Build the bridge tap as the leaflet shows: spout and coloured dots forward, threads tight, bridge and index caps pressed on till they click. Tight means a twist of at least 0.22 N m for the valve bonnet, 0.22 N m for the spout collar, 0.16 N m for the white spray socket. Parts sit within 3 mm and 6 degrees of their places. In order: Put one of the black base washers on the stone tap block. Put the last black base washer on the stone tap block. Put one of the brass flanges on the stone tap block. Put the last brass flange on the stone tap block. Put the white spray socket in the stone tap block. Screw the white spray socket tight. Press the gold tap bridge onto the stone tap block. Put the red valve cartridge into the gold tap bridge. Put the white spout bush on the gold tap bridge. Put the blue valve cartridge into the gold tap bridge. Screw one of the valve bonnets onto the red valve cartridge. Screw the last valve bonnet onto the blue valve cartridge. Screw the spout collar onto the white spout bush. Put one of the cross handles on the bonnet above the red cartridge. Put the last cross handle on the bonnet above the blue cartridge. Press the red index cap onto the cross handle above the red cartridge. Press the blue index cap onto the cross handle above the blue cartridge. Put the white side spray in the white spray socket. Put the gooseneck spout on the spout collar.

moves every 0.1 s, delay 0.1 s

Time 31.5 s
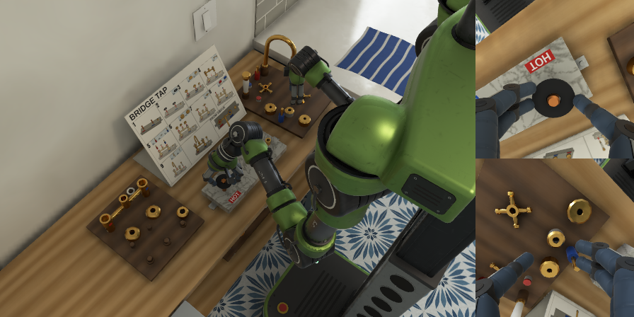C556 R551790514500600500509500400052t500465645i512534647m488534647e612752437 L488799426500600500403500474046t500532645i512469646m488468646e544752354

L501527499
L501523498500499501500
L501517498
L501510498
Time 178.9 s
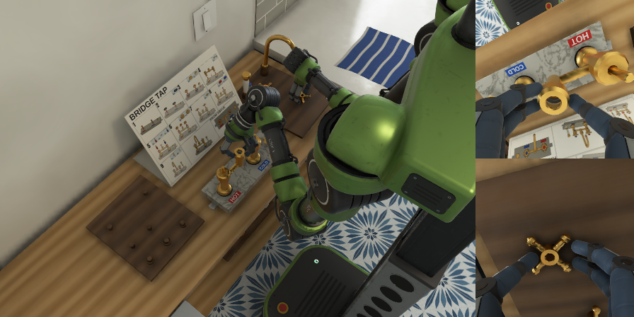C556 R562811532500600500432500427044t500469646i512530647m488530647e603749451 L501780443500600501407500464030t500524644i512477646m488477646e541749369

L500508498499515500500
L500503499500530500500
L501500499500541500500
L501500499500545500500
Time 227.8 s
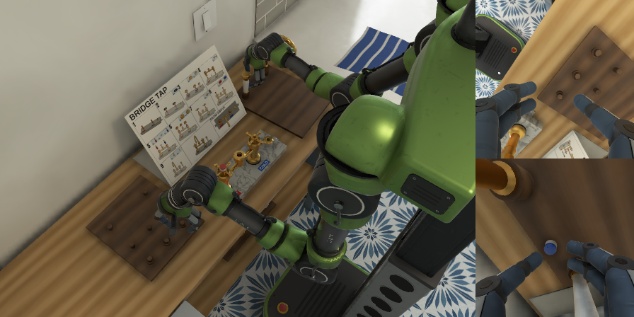C556 R514804548491600502551507414030t500476645i512523646m488523646e586739467 L459775378500600500400500509046t500532645i512469647m488470646e550752345

hold
hold
R499505501
R497511502
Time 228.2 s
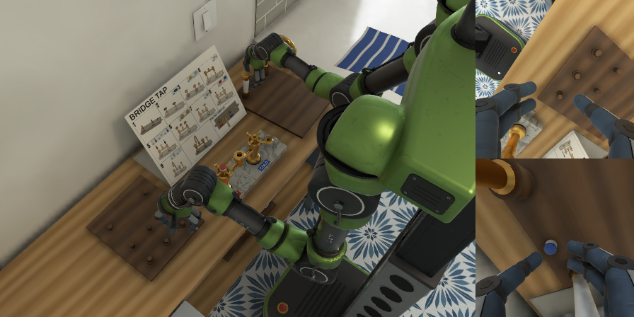C556 R514805548491600502551507414030t500476645i512523646m488523646e585739467 L459775378500600500400500509046t500532645i512469647m488470646e550752345

R496515503
R495515503501499501500
R496512502
R497510501
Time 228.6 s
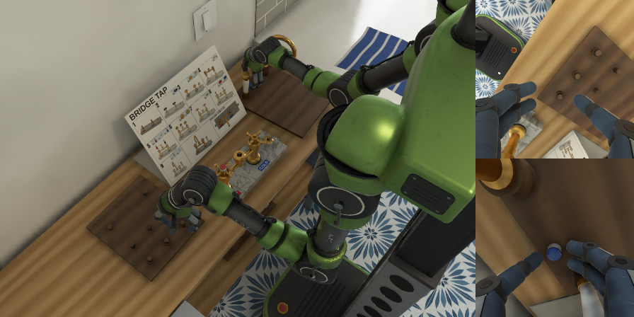C556 R512810549490599503551507415030t500476645i512523646m488523646e583737469 L459775378500600500400500509046t500532645i512469647m488470646e550752345

R499506500500500500500
hold
hold
hold
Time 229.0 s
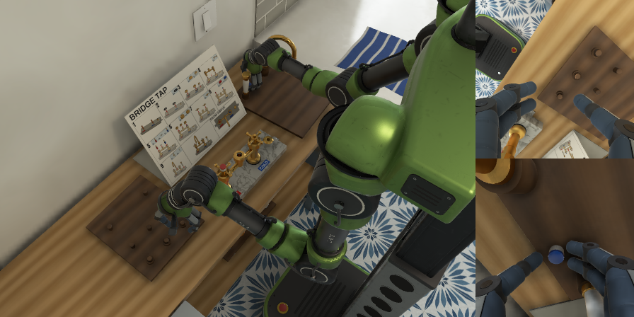C556 R512811549490600503551507415029t500476645i512523646m488523646e583737470 L459775378500600500400500509046t500532645i512469647m488470646e550752345

Rt500503500i500497500m500496500
Rt500504500i500496500m500495500
Rt500504500
Rt500504500i500496500m500495500
Rt500504500i500496500m500495500
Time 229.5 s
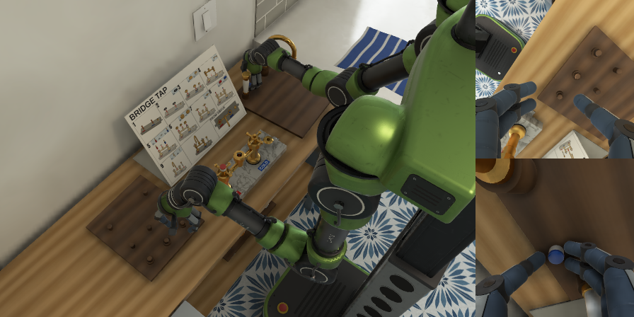C556 R512811549490600503551507415020t500481645i512519646m488517646e582737470 L459775378500600500400500509046t500532645i512469647m488470646e550752345

Rt500504500m500495500
Rt500504500i500496500m500495500
Rt500504500m500495500
Rt500499500i500497501m500498500
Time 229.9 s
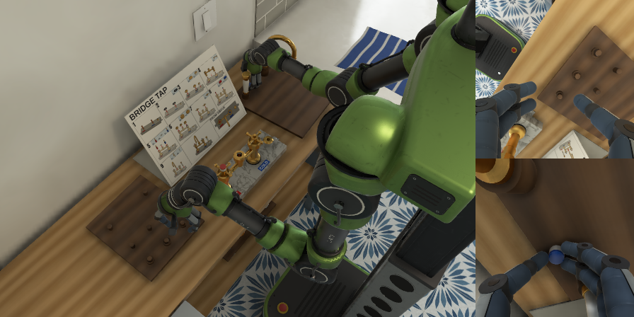C556 R512811549490599503551507415013t500484646i512515646m488513647e583737470 L459775378500600500400500509046t500532645i512469647m488470646e550752345

Rt500501500i500501501
Rt500506498i500497499m500496498
Rt500511496i500494498m500492497
R501499500t500513495i500492497m500490496
R502494499i500492497
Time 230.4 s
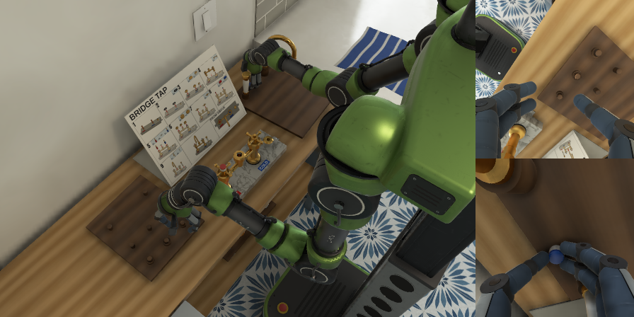C556 R512811549490600503551507415010t500486645i512515646m488513647e583737470 L459775378500600500400500509046t500532645i512469647m488470646e550752345

R504487497i500491496m500489496
R506481495
R508478494
R509476494i500491497m500490496
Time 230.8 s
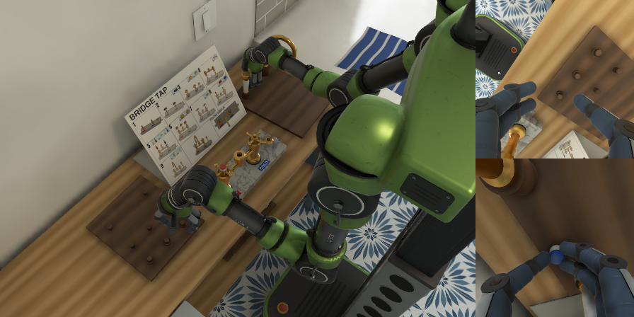C556 R513807548490599503551507415010t500486645i512514646m488512646e585739468 L459775379500600500400500509046t500532645i512469647m488470646e550752345

R510476493
R515480488500501500500
R523484482500502500500
R534484473500503500500
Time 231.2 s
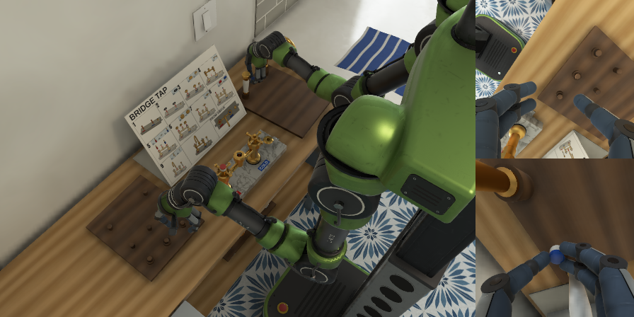C556 R518799545490599503551508414010t500487645i512514646m488512646e590743463 L459775378500600500400500509046t500532645i512469647m488470646e550752345

R540481465500503500500
R536478455
R525476447499499499500
R508476441499496499500
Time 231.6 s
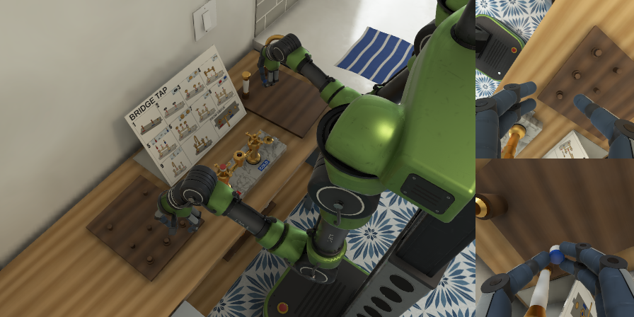C556 R530792530490599503549508413010t500487645i512514646m488512646e601749449 L459775378500600500400500509046t500532645i512469647m488470646e550752345

R494476439499494499500
R487477438499493499500
R485477437499492499500
R484476437498492500500
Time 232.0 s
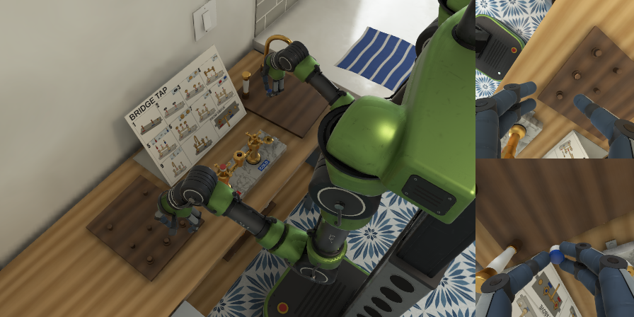C556 R527784509491600502555507417010t500487645i512514646m488512646e607751440 L459775378500600500400500509046t500532645i512469647m488470646e550752345

R485476437498492500500
R485476437498492500500
R485477437499492499500
R484477438499492499500
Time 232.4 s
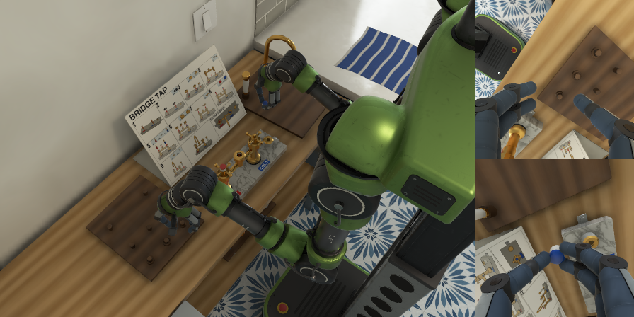C556 R521775487491600500563506423010t500487645i512514646m488512646e609752436 L459775378500600500400500509046t500532645i512469647m488470646e550752345

R484477438499493499500
R485477439498493500500
R487480442498493500500
R490493456499494500500
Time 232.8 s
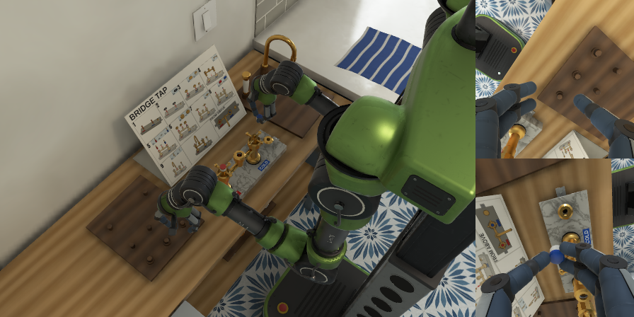C556 R516769468492600499569505428010t500487645i512514646m488512646e607752434 L459775378500600500400500509046t500532645i512469647m488470646e550752345

R494506472
R498510488
R500507496
hold
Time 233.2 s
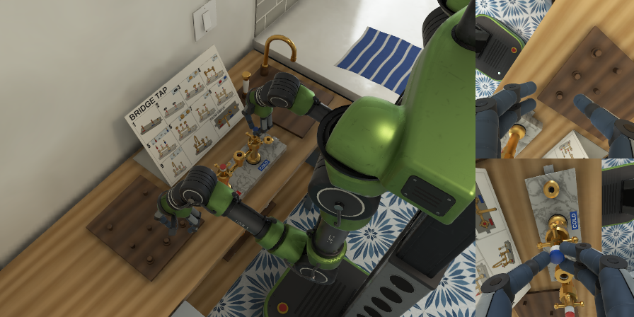C556 R513770459492600498572504430010t500487645i512514646m488512646e607752433 L459775378500600500400500509046t500532645i512469647m488470646e550752345

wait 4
R502499500
hold
hold
hold
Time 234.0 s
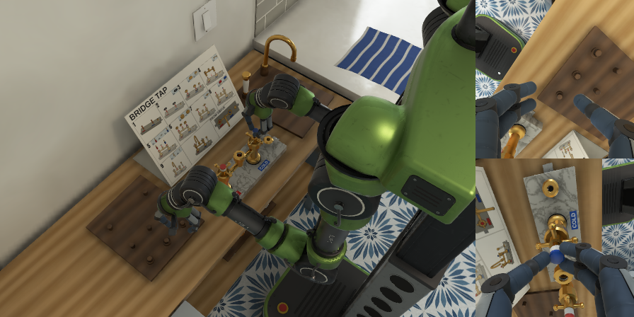C556 R514770459492600498572504430010t500487645i512514646m488512646e608752433 L459775378500600500400500509046t500532645i512469647m488470646e550752345

R501500500499500501500t500514494i500488495m500487495
R501500501498500502500t500523488i500481491m500480490
R501501501497500502500t500527484i500477489m500476488
R501501501497500502500
R501503500498500502500t500526485
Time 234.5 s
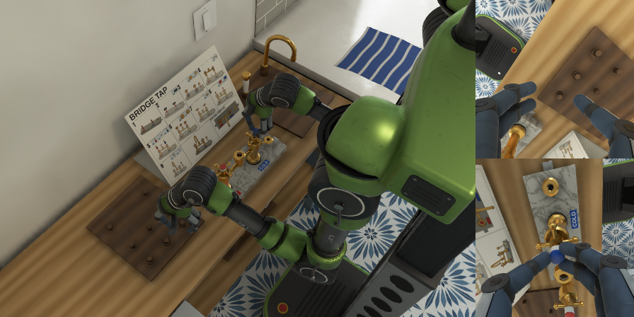C556 R513770459490599495572504430007t500488644i512514645m488511646e608752433 L459775378500600500400500509046t500532645i512469647m488470646e550752345

R501504500t500525486i500477489
R501507500
R501508500
R501510499
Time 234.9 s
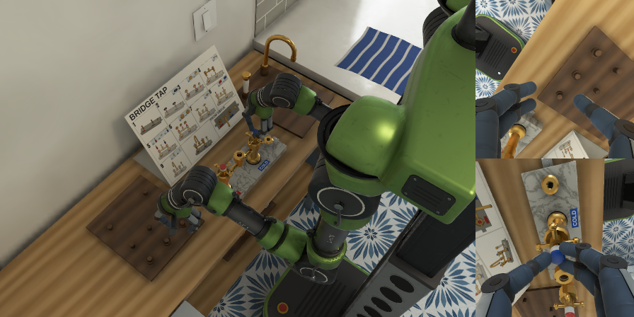C556 R513772459489599494572504430007t500488644i512514646m488511646e610752433 L459775378500600500400500509046t500532645i512469647m488470646e550752345

R501511499
R501513499
R502512500
R502509500
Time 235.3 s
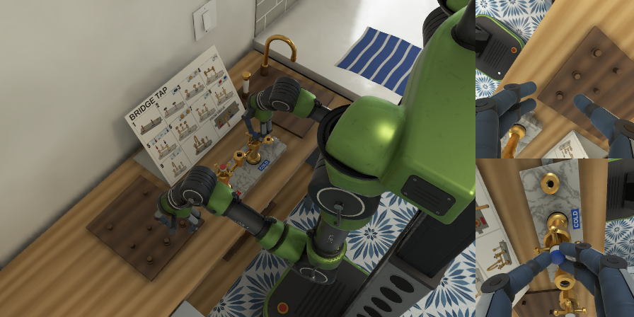C556 R513775459488599494572504430008t500488644i512514645m488511646e611752433 L459775378500600500400500509046t500532645i512469647m488470646e550752345

hold
hold
Rt500527485i500479491
hold
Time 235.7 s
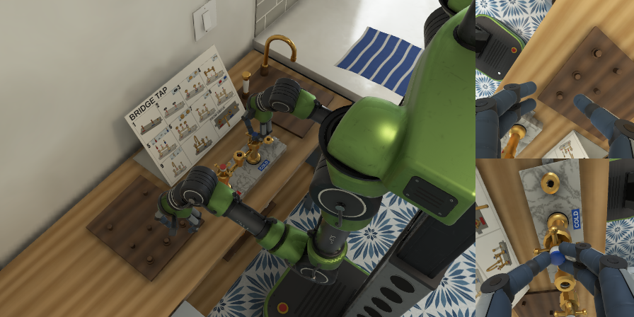C556 R513776459488599494572504430007t500488644i512513645m488511646e611752433 L459775378500600500400500509046t500532645i512469647m488470646e550752345

hold
R502504500
R502501500
R502498500
R503496500
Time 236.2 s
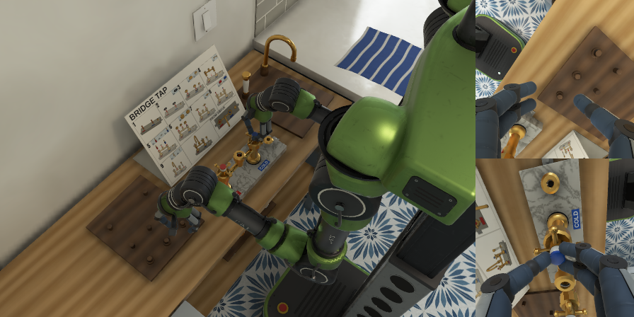C556 R513775459489599494572504430007t500488644i512514646m488511646e611752433 L459776378500600500400500509046t500532645i512469647m488470646e550752345

hold
Rt500526485i500477489
hold
hold
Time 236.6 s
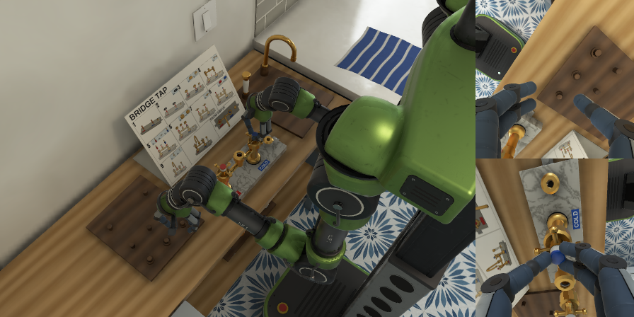C556 R513775459489599494572504430007t500488644i512514646m488511646e611752433 L459775378500600500400500509046t500532645i512469647m488470646e550752345

hold
R502499500t500520490i500483493m500483492
R502500500t500507497i500494498m500494498
Rt500499500i500501500m500501500
R502497500t500498500i500502500m500502500
R502488500t500498500i500503500m500503500
